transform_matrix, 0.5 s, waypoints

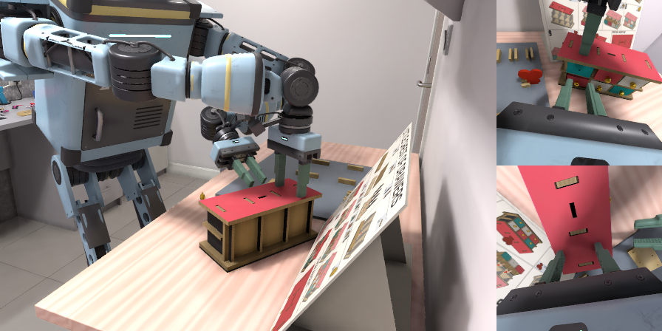R 582 72 117, 0 0 -100, -99 17 0, 57. L 467 89 94, 87 -14 -47, -16 -99 0, 26. Base. Camera 1037 -539 426, -65 68 -33, 72 70 3
right matrix: -0.170 -0.985 0.000 0.582 -0.985 0.170 -0.001 0.072 0.001 0.000 -1.000 0.117; gripper: 0.057
left matrix: 0.459 -0.156 0.874 0.467 -0.072 -0.988 -0.138 0.089 0.885 0.000 -0.465 0.094; gripper: 0.026
base: 0.000 0.000 0.000

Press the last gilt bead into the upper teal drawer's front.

right matrix: -0.170 -0.985 -0.002 0.582 -0.985 0.170 -0.002 0.071 0.003 0.001 -1.000 0.113
left matrix: 0.602 0.386 0.699 0.437 0.254 -0.923 0.290 0.089 0.757 0.004 -0.653 0.102; gripper: 0.034
base: 0.000 0.000 -0.001
